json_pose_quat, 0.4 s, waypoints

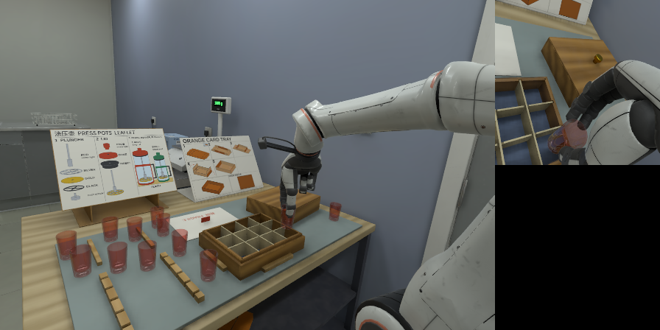R 437 -178 992, -1 -1 -100, 69 -72 0, 36, tips 21 37 176, 33 94 178, 9 94 178, -14 61 79, -31 59 72. Base. Camera 4 405 1278, 71 -66 -23, -67 -74 6
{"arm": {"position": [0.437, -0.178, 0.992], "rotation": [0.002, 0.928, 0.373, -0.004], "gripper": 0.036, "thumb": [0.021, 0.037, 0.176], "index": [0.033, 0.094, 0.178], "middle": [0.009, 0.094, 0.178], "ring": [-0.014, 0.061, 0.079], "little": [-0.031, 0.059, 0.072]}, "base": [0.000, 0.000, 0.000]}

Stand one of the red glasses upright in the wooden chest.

{"arm": {"position": [0.437, -0.178, 0.946], "rotation": [0.000, 0.930, 0.368, 0.003], "gripper": 0.022, "thumb": [0.022, 0.046, 0.174], "index": [0.033, 0.091, 0.178], "middle": [0.009, 0.090, 0.177], "ring": [-0.015, 0.061, 0.079], "little": [-0.030, 0.059, 0.073]}, "base": [0.000, -0.001, 0.000]}
